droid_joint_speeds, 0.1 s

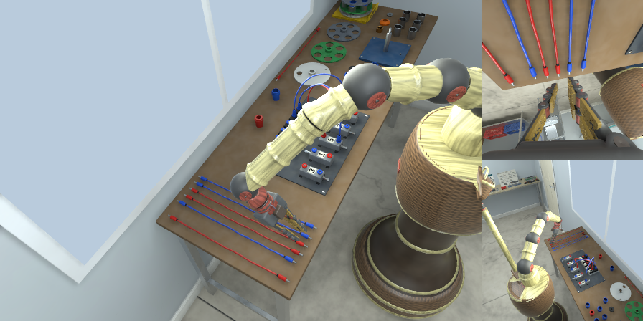R joints -33 59 6 68 15 76 -137, 512 397 940, -53 -5 -84, -25 -95 21, 23. Torso joints 328. Base. Camera 404 933 2012, 27 -57 -78, -95 -30 -11

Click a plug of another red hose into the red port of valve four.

[-0.01, 0.05, 0.01, -0.04, 0.00, -0.02, 0.00, 0.82, 0.000, 0.000, 0.000, 0.00]
